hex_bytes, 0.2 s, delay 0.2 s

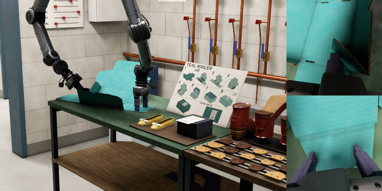R -7 591 2264, 0 100 0, 49 0 87, 82. L -344 547 2404, 67 74 -4, -44 35 -83, 0. Base. Camera 1405, 0 23 97, 100 -1 0

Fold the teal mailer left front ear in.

8008008008008008001F8843882849800800800FF6800800800
